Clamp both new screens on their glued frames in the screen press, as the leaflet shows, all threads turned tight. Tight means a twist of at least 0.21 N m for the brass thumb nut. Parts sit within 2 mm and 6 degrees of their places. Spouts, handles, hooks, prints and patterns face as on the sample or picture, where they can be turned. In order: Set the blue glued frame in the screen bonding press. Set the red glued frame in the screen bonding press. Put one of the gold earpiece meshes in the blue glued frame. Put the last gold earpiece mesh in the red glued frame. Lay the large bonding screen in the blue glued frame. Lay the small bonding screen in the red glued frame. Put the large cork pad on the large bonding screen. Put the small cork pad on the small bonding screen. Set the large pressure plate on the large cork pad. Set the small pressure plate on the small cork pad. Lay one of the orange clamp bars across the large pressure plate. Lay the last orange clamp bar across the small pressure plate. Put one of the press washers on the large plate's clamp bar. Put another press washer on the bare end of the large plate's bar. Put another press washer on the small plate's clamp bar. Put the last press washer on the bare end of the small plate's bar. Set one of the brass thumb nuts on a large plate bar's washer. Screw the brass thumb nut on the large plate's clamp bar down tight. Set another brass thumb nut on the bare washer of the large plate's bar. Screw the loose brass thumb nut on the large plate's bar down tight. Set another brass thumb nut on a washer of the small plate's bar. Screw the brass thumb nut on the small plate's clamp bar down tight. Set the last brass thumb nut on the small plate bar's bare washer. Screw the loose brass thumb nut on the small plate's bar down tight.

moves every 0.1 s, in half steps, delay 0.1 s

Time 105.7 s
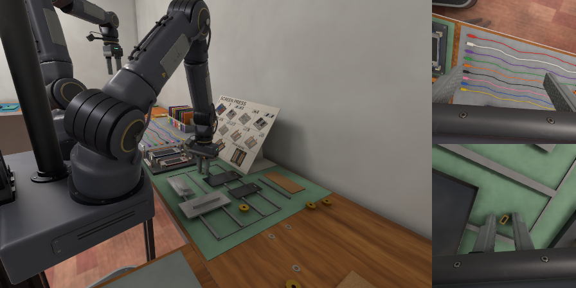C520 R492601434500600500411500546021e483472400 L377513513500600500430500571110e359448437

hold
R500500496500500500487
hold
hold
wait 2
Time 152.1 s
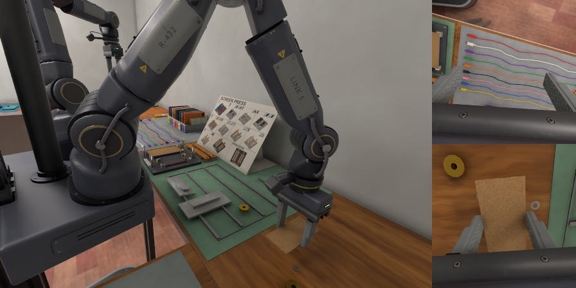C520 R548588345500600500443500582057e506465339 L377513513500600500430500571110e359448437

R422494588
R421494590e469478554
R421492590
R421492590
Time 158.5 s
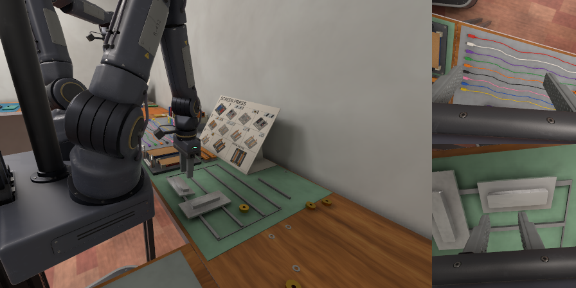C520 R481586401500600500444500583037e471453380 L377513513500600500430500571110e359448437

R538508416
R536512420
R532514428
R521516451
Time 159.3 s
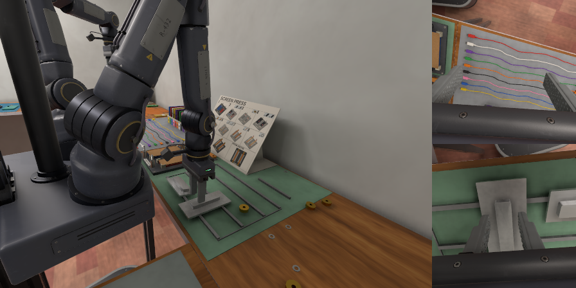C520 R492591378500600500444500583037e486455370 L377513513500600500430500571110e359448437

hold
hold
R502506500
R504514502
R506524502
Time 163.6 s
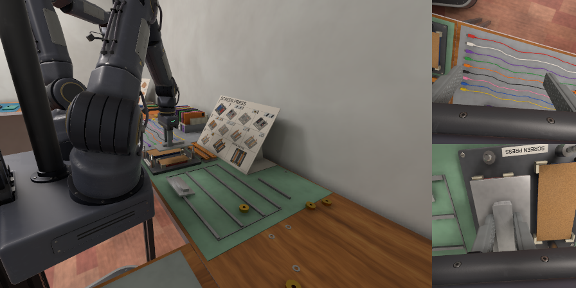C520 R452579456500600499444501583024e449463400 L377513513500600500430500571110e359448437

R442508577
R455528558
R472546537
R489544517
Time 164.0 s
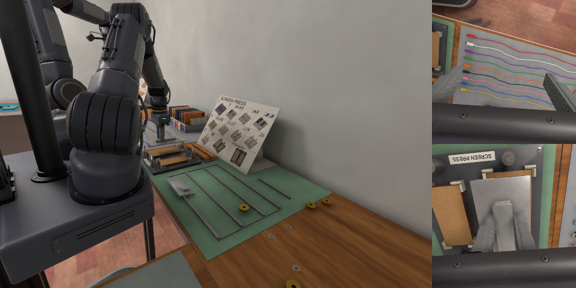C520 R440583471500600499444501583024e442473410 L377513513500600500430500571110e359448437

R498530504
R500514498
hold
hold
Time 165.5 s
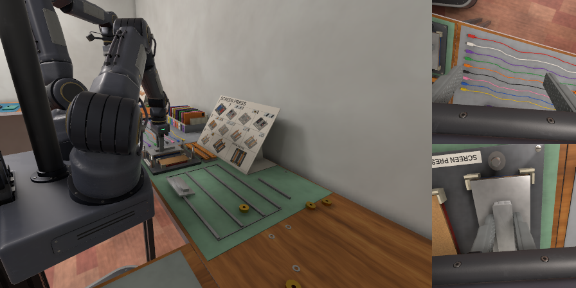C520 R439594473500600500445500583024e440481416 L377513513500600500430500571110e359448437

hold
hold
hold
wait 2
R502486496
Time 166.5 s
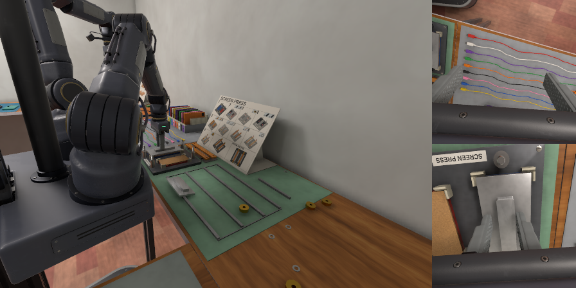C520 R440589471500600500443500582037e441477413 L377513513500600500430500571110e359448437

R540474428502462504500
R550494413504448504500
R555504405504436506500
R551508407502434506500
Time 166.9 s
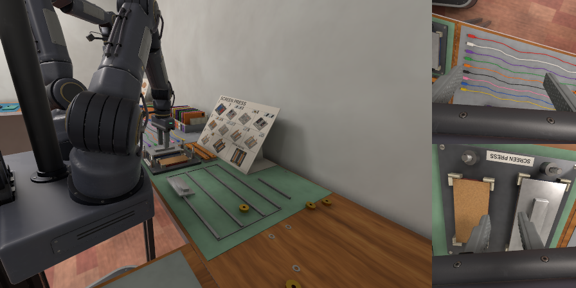C520 R448583457497600502423496564037e451466404 L377513513500600500430500571110e359448437

R549508407502432506500
R546508412502432508500
R546508412500430508500
R549508409498430508500
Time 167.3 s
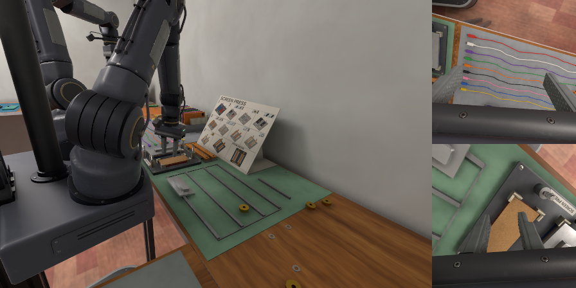C520 R458585438491600502402491519037e470461394 L377513513500600500430500571110e359448437

R551508407498432506500
R553510405498436506500
R549510407498442506500
R544512418498454504500
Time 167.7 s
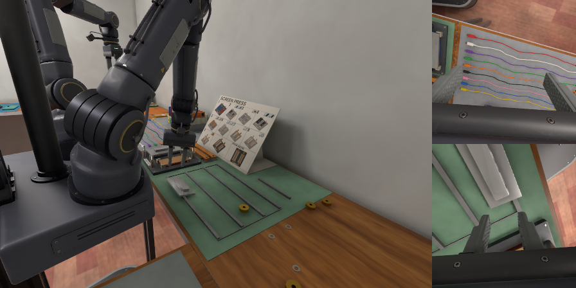C520 R469587419487599496405486471037e486461384 L377513513500600500430500571110e359448437

R537514432498468502500
R526516455498480502500
R513516473498490500500
R505510488
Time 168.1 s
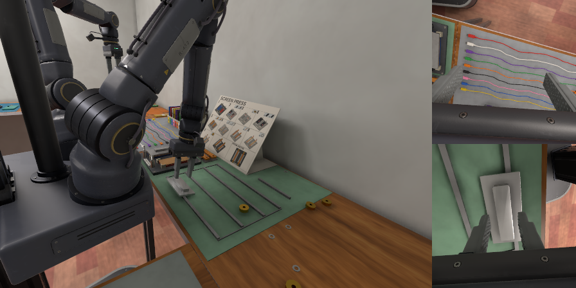C520 R477590405485599491417483447037e494462376 L377513513500600500430500571110e359448437

hold
hold
hold
R496506502
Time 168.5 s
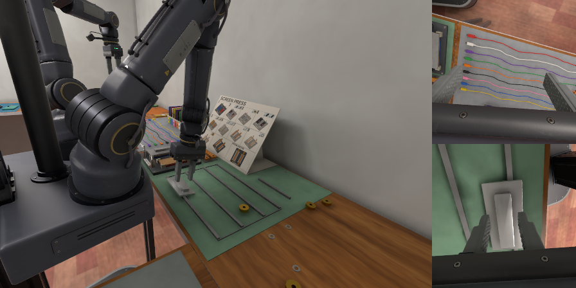C520 R477592403486599490417483446037e494463377 L377513513500600500430500571110e359448437

R492514504
R490522505
R490526503
R492522502
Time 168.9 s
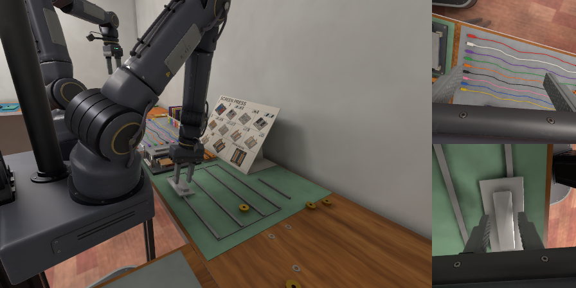C520 R476595405486599490417483447037e494465381 L377513513500600500430500571110e359448437

R496514498
R498508496
R500502496
hold
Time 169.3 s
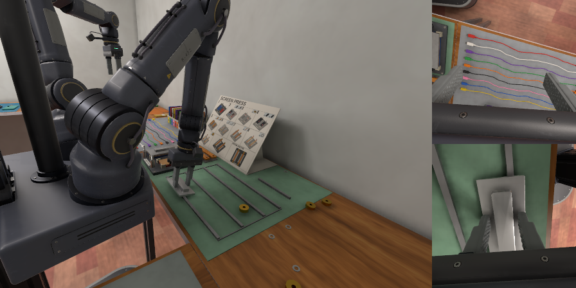C520 R475598405486599490417483446037e494467385 L377513513500600500430500571110e359448437

R500498498500500500483
hold
hold
hold
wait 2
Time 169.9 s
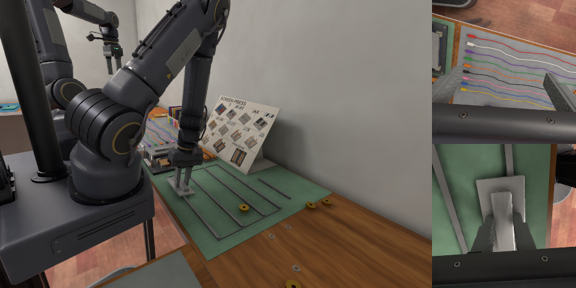C520 R475598405486599490417483446024e494467385 L377513513500600500430500571110e359448437

hold
R500500498502500500494
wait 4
R500488500
R498472504500504500500
R491456518500514500500
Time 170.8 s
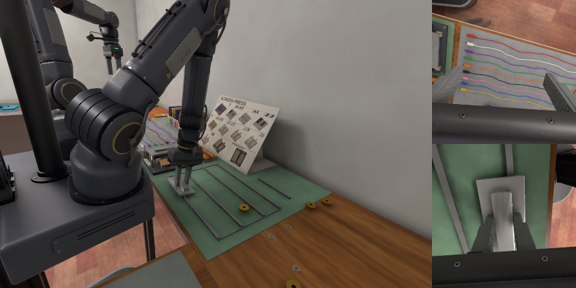C520 R475597405486599491417483447024e494466384 L377513513500600500430500571110e359448437

R484446537502526498500
R477452557502544496500
R473466567502560494500
R474476569502568492500
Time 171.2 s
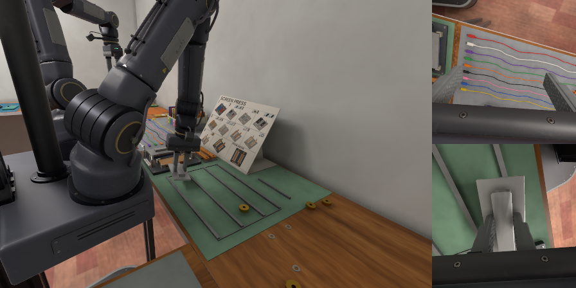C520 R472587415487599495406486469024e489461380 L377513513500600500430500571110e359448437

R475482565502572492500
R477486561502572492500
R479488559502572492500
R477486561500572492500
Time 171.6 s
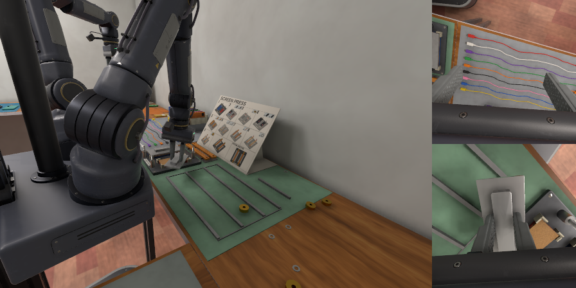C520 R467584429492600501402492521024e477458387 L377513513500600500430500571110e359448437

R477486559498572492500e422504536
R475490563496572494500e422512540
R475496565498568494500
R479512557498552496500
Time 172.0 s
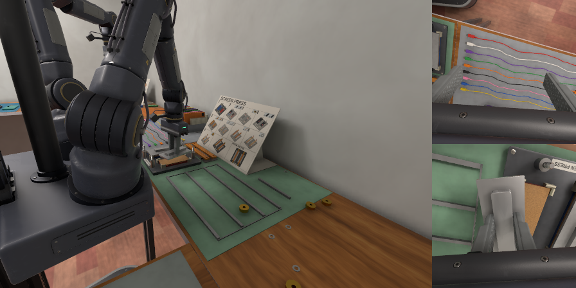C520 R462582443498600501426498567024e461459395 L377513513500600500430500571110e359448437

R482526545498536498500
R489532527498520498500
R495528510
R498516500502502500500
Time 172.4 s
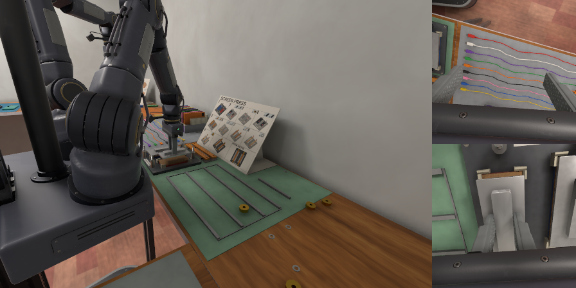C520 R458587451500600499444501583024e452466404 L377513513500600500430500571110e359448437

hold
hold
hold
R500508496
R500518496
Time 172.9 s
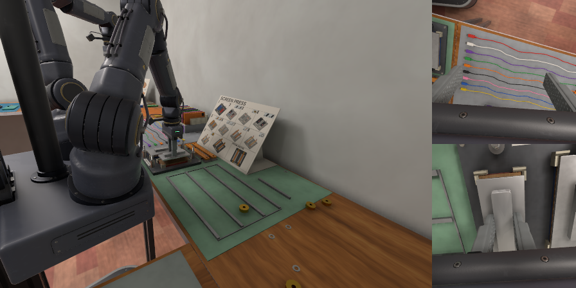C520 R458589452500600500444500583024e452467405 L377513513500600500430500571110e359448437

R500522496
R500514498
R500506498500500500500
hold
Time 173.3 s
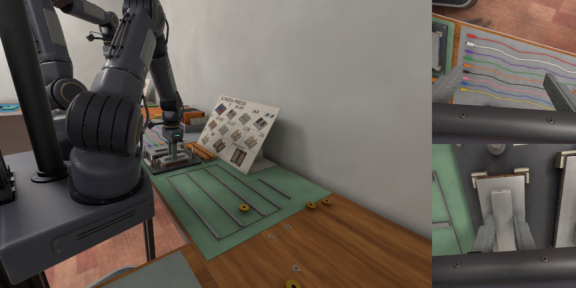C520 R458593451500600500444500583024e452470407 L377513513500600500430500571110e359448437

hold
R500502498498500500510
R500502498498500500508
R500500498
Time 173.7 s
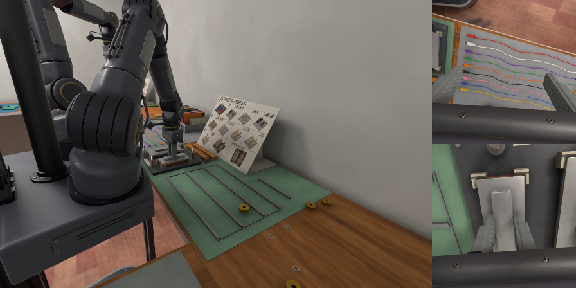C520 R458593451500600499444501583024e452470408 L377513513500600500430500571110e359448437

hold
hold
hold
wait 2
R500486498
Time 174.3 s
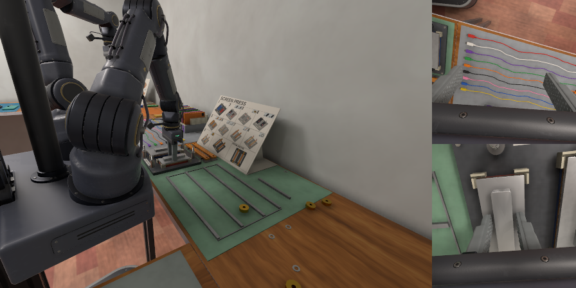C520 R458593451500600499444501583032e452470408 L377513513500600500430500571110e359448437

R502472502502496500495
R507458516502488500500
R514454531500478500500
R521464551500460500500
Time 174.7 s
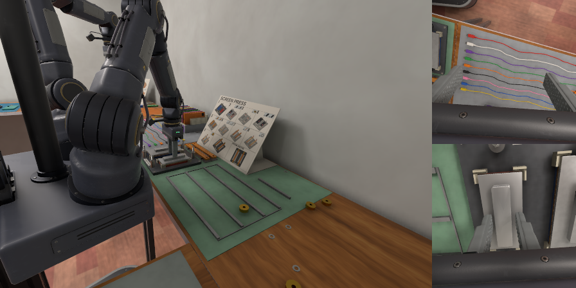C520 R459588453500600500441500581027e452468405 L377513513500600500430500571110e359448437

R527484565500444500500
R528500569500434500500
R527508565500430500500
R529512561502428500500
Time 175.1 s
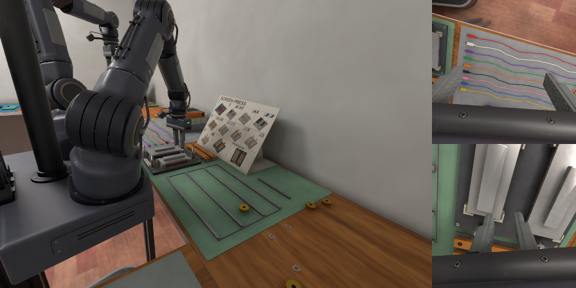C520 R464584466500600499415500553027e460472409 L377513513500600500430500571110e359448437

R533512558502426500500
R539512552500426500500
R546512544500428500500
R555512519502430500500
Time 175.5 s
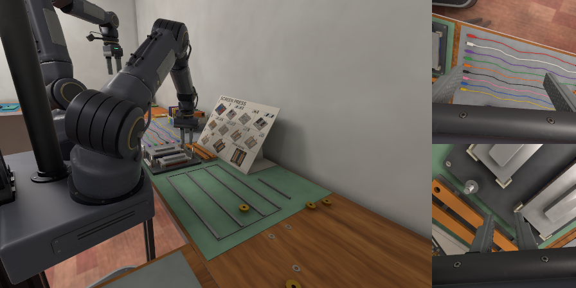C520 R471587479500600499400500503027e469483415 L377513513500600500430500571110e359448437

R560508491502436500500
R556506469502446500500
R550510463502454500500
R535514470500470500500
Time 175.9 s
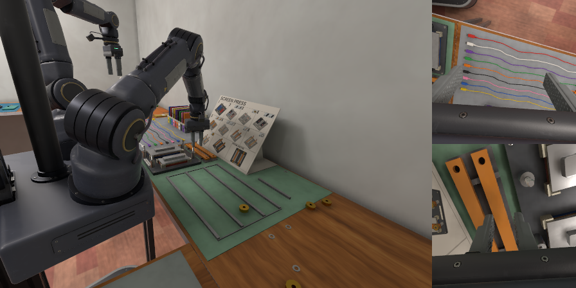C520 R483589479500600500410500457027e479487414 L377513513500600500430500571110e358448437

R519516481500484500500
R508510492
hold
R500498496500500500500
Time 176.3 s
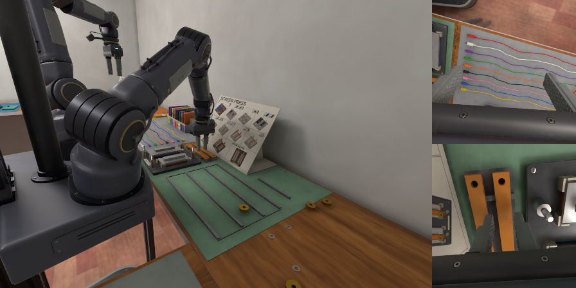C520 R488592475500600500417500444027e484487412 L377513513500600500430500571110e359448437

hold
R500500498
R498506500
R496512500
R496520502
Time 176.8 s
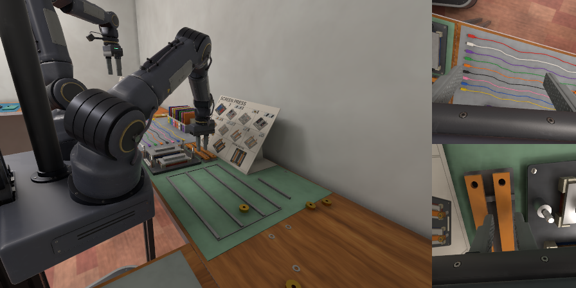C520 R488593475500600500417500444027e484487412 L377513513500600500430500571110e359448437

R496524502
R498522500
R500514498
R500506498500500500500
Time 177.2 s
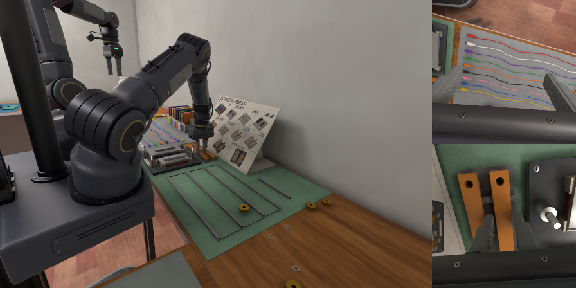C520 R487598476500600500417500444027e484490414 L377513513500600500430500571110e359448437

hold
hold
R500498498500500500491
hold
hold
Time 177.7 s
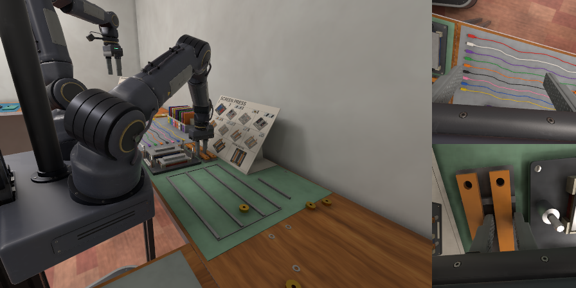C520 R487599476500600500417500444027e484491414 L377513513500600500430500571110e359448437

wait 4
R500498498500500500494
hold
hold
R500486496
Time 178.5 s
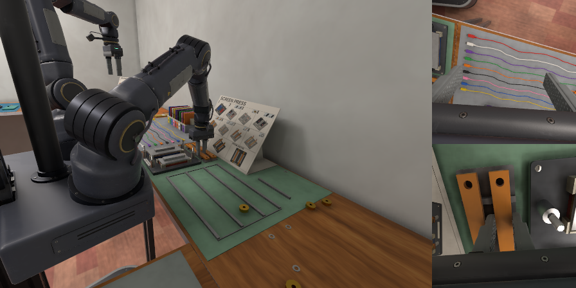C520 R487599476500600500417500444022e484491414 L377513513500600500430500571110e359448437

R500470496
R496444498500496500500
R490428501500490500500
R474426501502476500500
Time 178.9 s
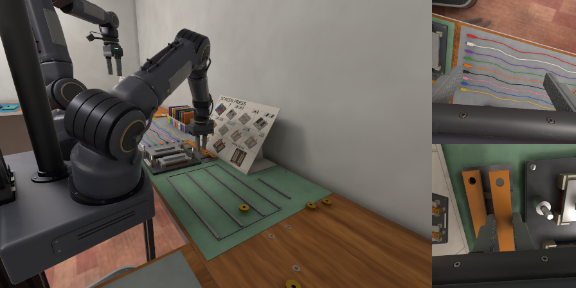C520 R487591476500600499418500442022e483488413 L377513513500600500430500571110e359448437

R460438504500460502500
R450454507500444500500
R450470507500434500500
R450478505500430500500
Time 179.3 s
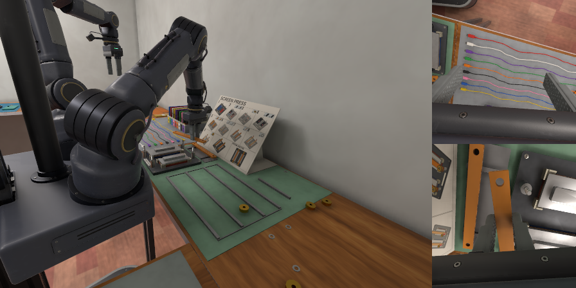C520 R478579477500600500442500419022e481481409 L377513513500600500430500571110e359448437

R452480504500428500500
R454482504502428500500
R456482504502430502500
R454480506500428502500
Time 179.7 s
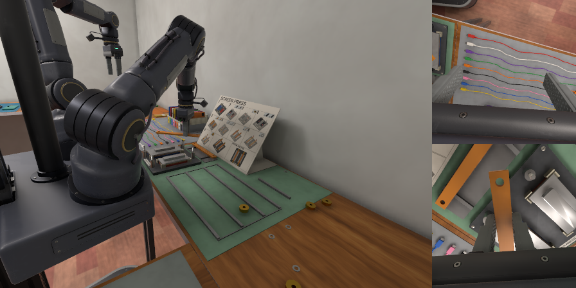C520 R468575479501600500490500400022e479481410 L377513513500600500430500571110e359448437

R450482507500428500500
R450490505500434500500
R450500505500442500500
R460522504500458500500
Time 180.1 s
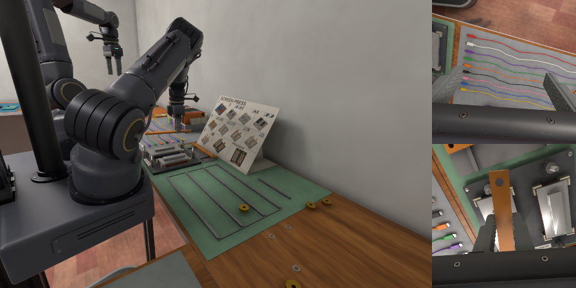C520 R458573481500600500541500409022e478482411 L377513513500600500430500571110e359448437

R472540501502474502500
R488542501502488502500
R496532498
R500516498
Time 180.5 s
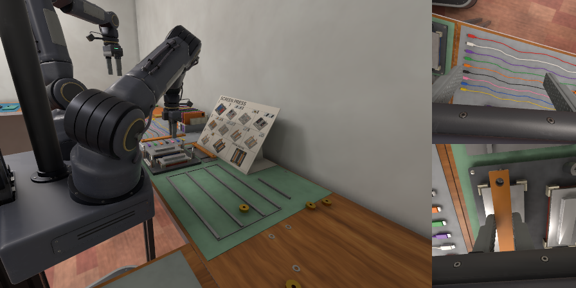C520 R453580482500600500556500417022e476486415 L377513513500600500430500571110e359448437

hold
hold
R500508496498500500500
R500520496
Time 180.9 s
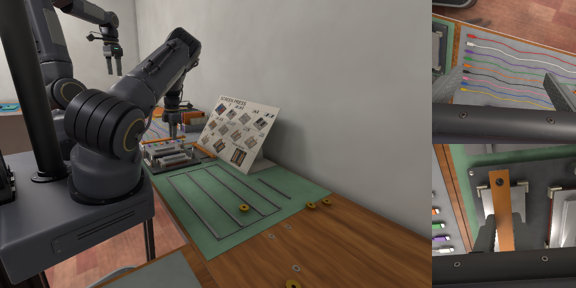C520 R453582482500600501555500417022e476488416 L377513513500600500430500571110e359448437

R500530496
R500532498
R500530498
R500518498
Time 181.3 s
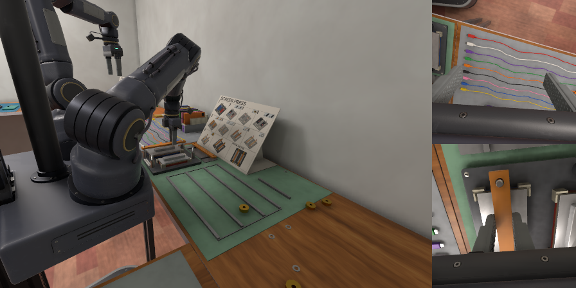C520 R453589482500600499555500417022e476491417 L377513513500600500430500571110e359448437

R500508496
hold
hold
R500498498
hold
